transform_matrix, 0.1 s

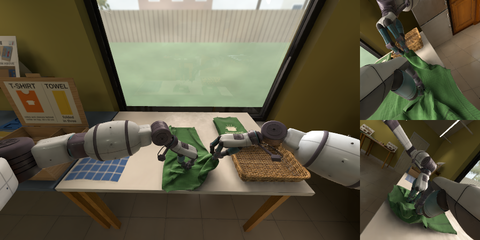R 607 -172 111, 7 42 -91, 14 89 42, 0, tips 21 52 154, 32 62 155, 5 63 154. L 605 -36 30, 0 0 -100, -13 99 0, 0, tips 19 -49 153, 28 -64 155, 6 -59 153. Base. Head 0 35. Camera 232 0 582, 82 0 -57, 0 -100 0
right matrix: -0.987 0.143 0.070 0.607 0.159 0.894 0.419 -0.172 -0.003 0.424 -0.905 0.111; gripper: 0.000; thumb: 0.021 0.052 0.154; index: 0.032 0.062 0.155; middle: 0.005 0.063 0.154
left matrix: -0.992 -0.128 -0.003 0.605 -0.128 0.992 0.000 -0.036 0.003 0.000 -1.000 0.030; gripper: 0.000; thumb: 0.019 -0.049 0.153; index: 0.028 -0.064 0.155; middle: 0.006 -0.059 0.153
base: 0.000 0.000 0.000
head: 0.000 0.609

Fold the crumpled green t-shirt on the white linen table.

right matrix: -0.987 0.143 0.071 0.607 0.159 0.894 0.419 -0.172 -0.003 0.425 -0.905 0.111; thumb: 0.024 0.080 0.142; index: 0.029 0.043 0.146; middle: 0.006 0.054 0.150
left matrix: -0.992 -0.128 -0.004 0.604 -0.128 0.992 0.000 -0.036 0.004 0.000 -1.000 0.030; gripper: 0.021; thumb: 0.021 -0.033 0.154; index: 0.030 -0.083 0.156; middle: 0.006 -0.079 0.155
